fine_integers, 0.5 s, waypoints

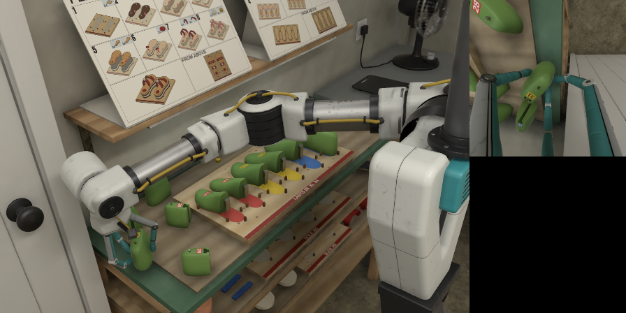R 580 218 45, 12 -26 -96, 54 82 -16, 37, tips 0 -44 199, 12 9 198, -12 8 198. Base. Camera -148 606 785, 59 -61 -53, -74 -67 -5
57971,21810,4452,8156,28182,-3302,3665,0,-4433,19895,1175,933,19794,-1239,817,19768,0,0,0

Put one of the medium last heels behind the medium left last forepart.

57914,21836,6159,8158,28194,-3329,2217,0,-2416,19591,475,-967,19294,-1063,-396,19509,-4,17,0
